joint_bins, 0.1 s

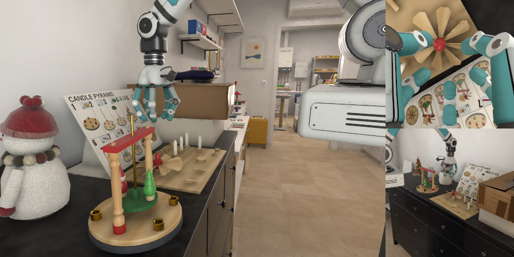R joints -8 28 104 1 48 -6, 582 79 1168, -1 2 -100, 97 23 -1, 59, tips 0 -44 146, 32 -10 147, 20 28 147, -20 27 147, -32 -10 147. Torso joints 899. Base. Camera 113 638 1291, 50 -84 -22, -86 -52 0

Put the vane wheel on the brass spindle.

132 138 123 127 123 126 69 128 131 128 131 127 128 129 130 128 126 130 128 125 127 128 128 128 128 128
